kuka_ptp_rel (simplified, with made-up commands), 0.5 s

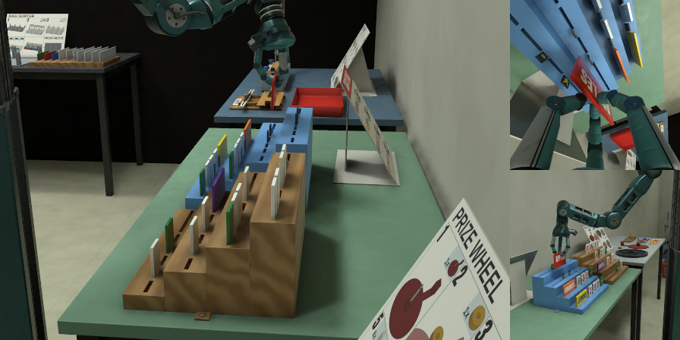R joints -19 33 79 -32 -108 -90, 557 136 250, 8 20 -98, -20 96 18, 8, tips 0 -13 152, 10 6 151, -11 6 153. Torso joints 844. Base. Camera 143 -1437 519, 21 93 -30, 97 -22 -1

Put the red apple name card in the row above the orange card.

PTP_REL {A1 -4.36, A2 3.29, A3 -18.60, A4 1.44, A5 11.06, A6 11.86}
GRIP(0.0)
